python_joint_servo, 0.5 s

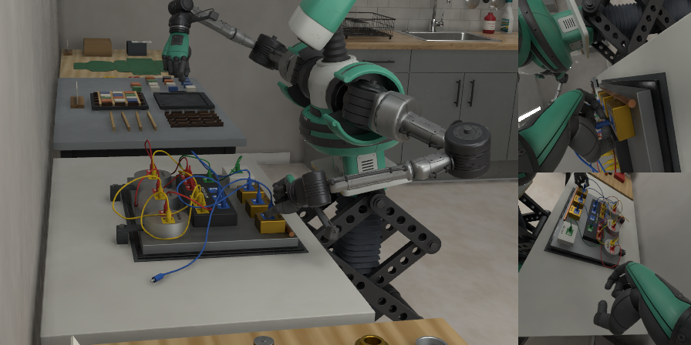R joints 115 85 -78 101 119 -100 -42, 401 -373 263, -13 -15 -98, 36 92 -19, 11, tips 17 28 106, 17 66 108, 7 43 74, -10 40 66, -22 39 59. L joints 112 121 -120 127 141 -70 -163, 307 275 75, 63 -56 -53, 65 76 -4, 6, tips 18 -32 106, 18 -62 108, 7 -44 68, -10 -41 59, -22 -40 53. Torso joints 194. Base. Camera 763 1915 680, -24 -93 -29, -97 24 4
right.servo_j([2.010, 1.480, -1.360, 1.769, 2.084, -1.744, -0.730])
right.gripper.move(0.011)
right.move_thumb(0.017, 0.028, 0.106)
right.move_index(0.017, 0.066, 0.108)
right.move_middle(0.007, 0.043, 0.074)
right.move_ring(-0.010, 0.040, 0.066)
right.move_little(-0.022, 0.039, 0.059)
left.servo_j([1.960, 2.117, -2.101, 2.221, 2.467, -1.220, -2.837])
left.gripper.move(0.006)
left.move_thumb(0.018, -0.032, 0.106)
left.move_index(0.018, -0.062, 0.108)
left.move_middle(0.007, -0.044, 0.068)
left.move_ring(-0.010, -0.041, 0.059)
left.move_little(-0.022, -0.040, 0.053)
torso.move(0.194)
base.move(0.000, 0.000, 0.000)

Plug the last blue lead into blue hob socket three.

right.move_index(0.017, 0.067, 0.108)
right.move_middle(0.007, 0.044, 0.074)
right.move_little(-0.021, 0.039, 0.059)
left.servo_j([1.953, 2.082, -2.060, 2.224, 2.463, -1.224, -2.755])
left.move_index(0.018, -0.061, 0.108)
left.move_middle(0.007, -0.044, 0.073)
left.move_ring(-0.010, -0.039, 0.064)
left.move_little(-0.021, -0.039, 0.059)
